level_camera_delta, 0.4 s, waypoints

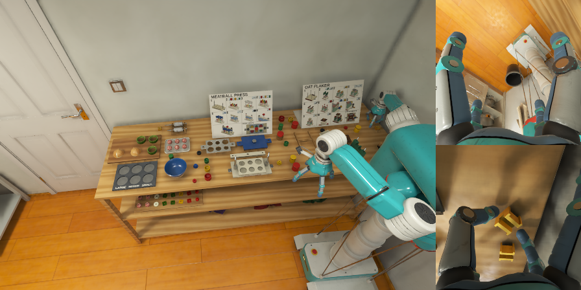R 1059 1190 1217, 1 100 -1, 82 -1 -57, 38, tips 0 -26 123, 96 0 109, 0 26 123, -95 0 110. L 344 793 496, 0 100 0, -7 0 100, 126, tips 0 73 123, 73 0 123, 0 -73 123, -73 0 123. Base. Camera 1211, -3 76 65, 100 4 0

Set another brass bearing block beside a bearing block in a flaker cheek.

R500500500500500500483t500508500i500500500m500491500r498500499 L500500500 B500500500
